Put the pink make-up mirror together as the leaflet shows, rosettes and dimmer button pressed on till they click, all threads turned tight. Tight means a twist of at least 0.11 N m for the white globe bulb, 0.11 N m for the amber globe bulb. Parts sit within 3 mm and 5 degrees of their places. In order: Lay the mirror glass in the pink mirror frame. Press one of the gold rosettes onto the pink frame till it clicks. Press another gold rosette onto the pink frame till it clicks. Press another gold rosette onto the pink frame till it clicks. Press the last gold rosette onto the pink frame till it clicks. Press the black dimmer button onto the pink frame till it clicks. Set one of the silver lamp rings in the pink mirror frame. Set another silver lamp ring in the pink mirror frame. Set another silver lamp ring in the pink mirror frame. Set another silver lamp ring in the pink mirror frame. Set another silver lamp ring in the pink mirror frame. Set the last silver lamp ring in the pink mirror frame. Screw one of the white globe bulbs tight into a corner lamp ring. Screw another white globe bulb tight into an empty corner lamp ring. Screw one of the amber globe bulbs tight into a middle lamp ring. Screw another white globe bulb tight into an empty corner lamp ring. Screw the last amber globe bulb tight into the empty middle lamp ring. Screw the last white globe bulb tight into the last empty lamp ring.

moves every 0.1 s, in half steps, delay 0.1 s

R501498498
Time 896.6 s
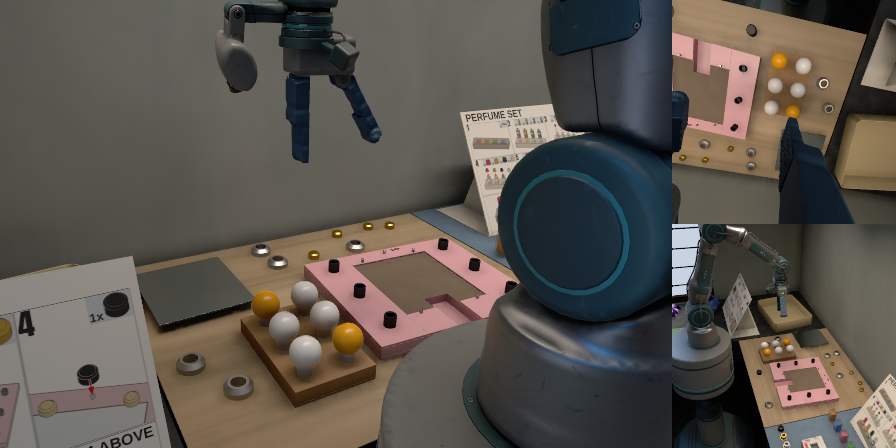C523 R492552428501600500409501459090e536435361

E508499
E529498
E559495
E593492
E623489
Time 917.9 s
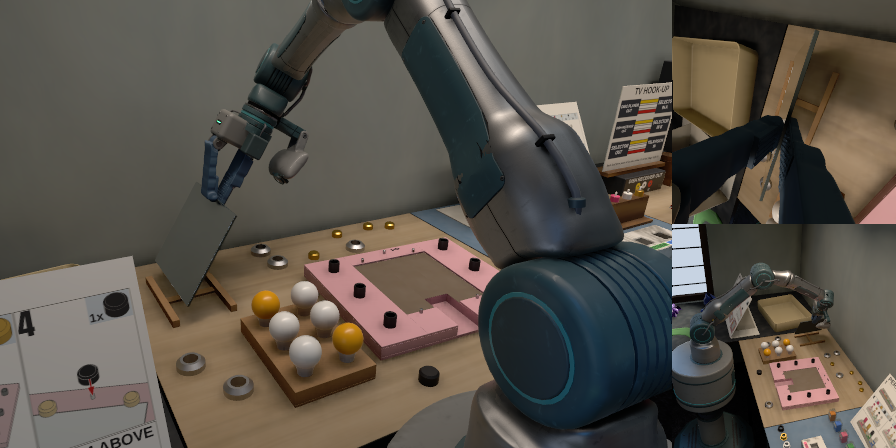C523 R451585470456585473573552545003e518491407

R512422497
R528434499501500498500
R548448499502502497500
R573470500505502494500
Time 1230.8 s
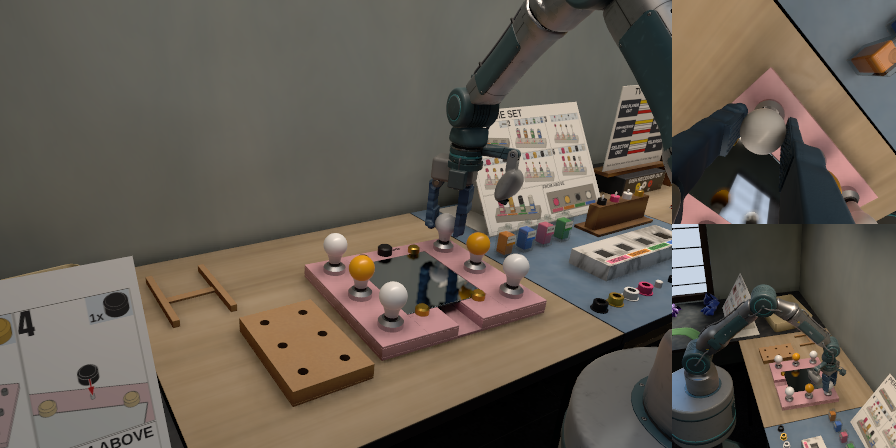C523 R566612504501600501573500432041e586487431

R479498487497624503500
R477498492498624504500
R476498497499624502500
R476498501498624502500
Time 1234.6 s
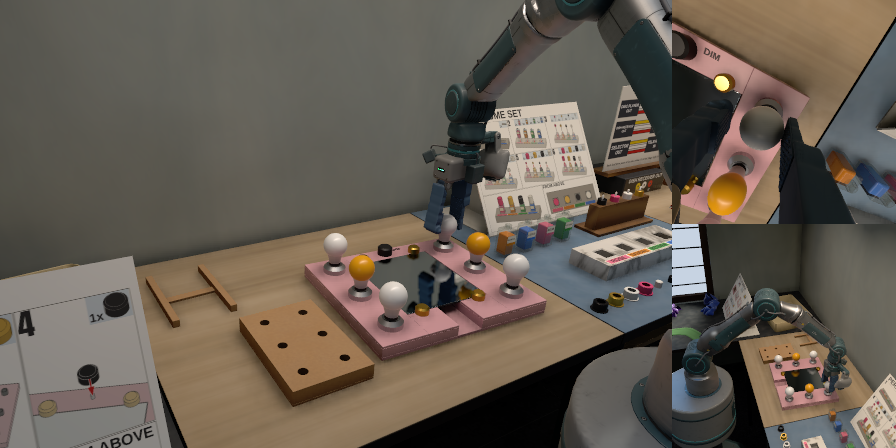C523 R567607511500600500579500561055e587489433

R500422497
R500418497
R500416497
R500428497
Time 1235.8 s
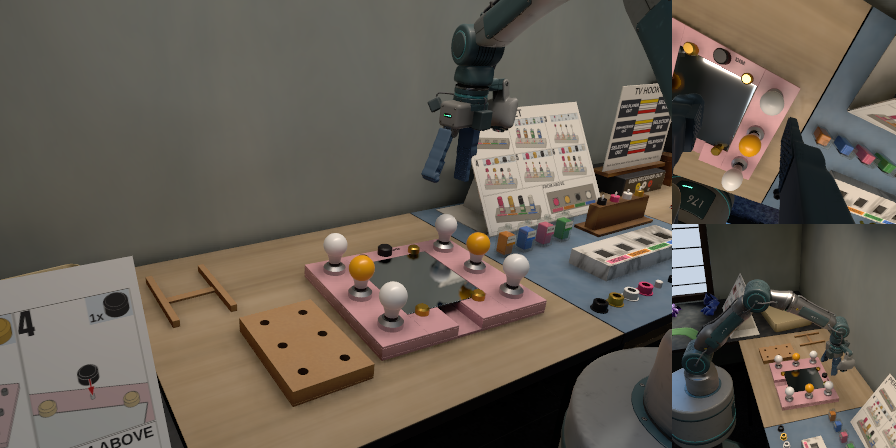C523 R567585511500600500579500561079e589482426

hold
hold
hold
hold
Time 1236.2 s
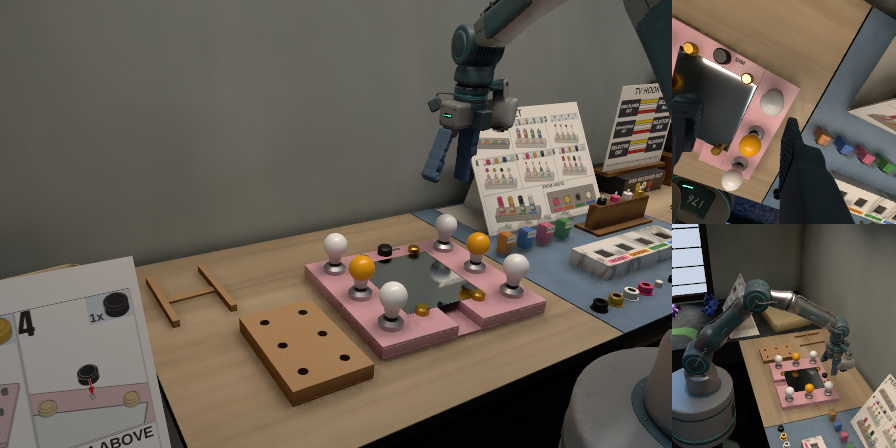C523 R567585511500600500579500561079e589482426

done
